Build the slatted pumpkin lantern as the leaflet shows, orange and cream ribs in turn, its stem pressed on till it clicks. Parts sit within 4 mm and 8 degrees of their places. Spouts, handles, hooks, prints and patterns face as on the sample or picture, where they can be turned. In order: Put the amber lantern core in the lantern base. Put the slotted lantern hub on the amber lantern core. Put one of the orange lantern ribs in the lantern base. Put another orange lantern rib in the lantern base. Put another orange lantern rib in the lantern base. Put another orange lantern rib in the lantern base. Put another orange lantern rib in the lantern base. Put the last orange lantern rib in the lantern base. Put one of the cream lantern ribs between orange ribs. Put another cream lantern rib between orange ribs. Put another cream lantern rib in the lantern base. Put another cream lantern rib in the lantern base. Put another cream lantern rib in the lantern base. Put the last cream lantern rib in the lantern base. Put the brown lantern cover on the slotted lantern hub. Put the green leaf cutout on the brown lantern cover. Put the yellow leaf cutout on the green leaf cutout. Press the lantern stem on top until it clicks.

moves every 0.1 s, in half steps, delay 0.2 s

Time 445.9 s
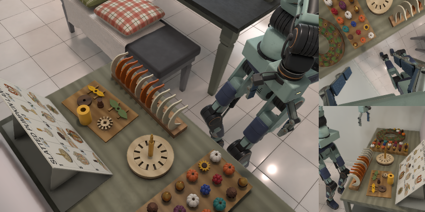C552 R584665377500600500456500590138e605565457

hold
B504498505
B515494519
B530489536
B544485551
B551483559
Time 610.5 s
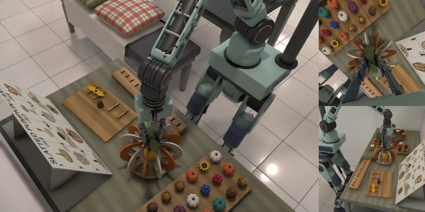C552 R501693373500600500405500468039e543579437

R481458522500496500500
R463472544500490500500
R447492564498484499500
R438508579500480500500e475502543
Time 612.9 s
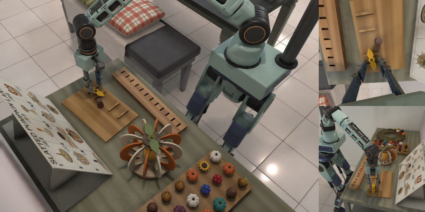C552 R441718447500600499443499418039e513604474

hold
R501514498
R501528498
R500530500
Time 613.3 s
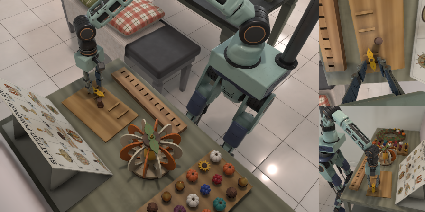C552 R441719447499600499442499418039e512604473

R499520502
R500510500
hold
hold
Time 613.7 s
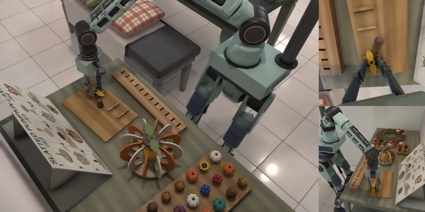C552 R441724447499600499443499418039e511607473

R502500501500500500482
hold
hold
hold
hold
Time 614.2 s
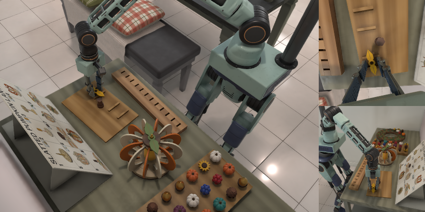C552 R441725447499600499443499418031e511607473

hold
R502478496500498500496
R507456490500496500500
R522436473500492500500
R538432454500486500500
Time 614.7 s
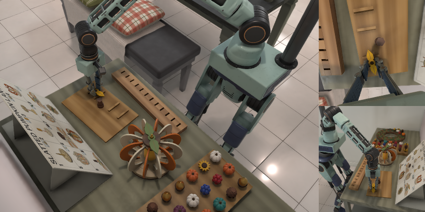C552 R441723446499600499443499418024e511606473

R550436437501482498500
R555448431501480498500
R559456424501478498500
R559460424501478498500
